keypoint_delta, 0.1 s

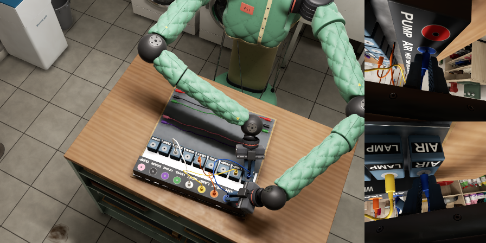R 259 1461 601, -2 70 -71, 100 0 -3, 12. L 173 1447 498, -67 70 25, -36 0 -93, 12. Base. Camera 1541, -1 86 50, 100 1 0

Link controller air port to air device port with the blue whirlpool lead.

R500512500512502501487502502 L499514501506502513497502490 B500500500
